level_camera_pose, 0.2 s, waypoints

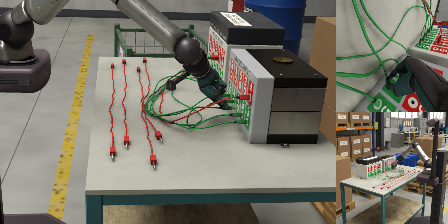R 202 518 1438, 74 66 -16, -9 34 94, 1, tips 16 35 124, 17 58 126, 6 45 63, -10 43 56, -22 42 51. Base. Camera 574, 2 36 93, 100 -5 0
R550630610574566484491534594001t500500500i500500500m500500500r500500500l500500500 B500500500

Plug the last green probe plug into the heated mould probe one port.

R552630610574566484490534594000t500508498i501491497m500500501
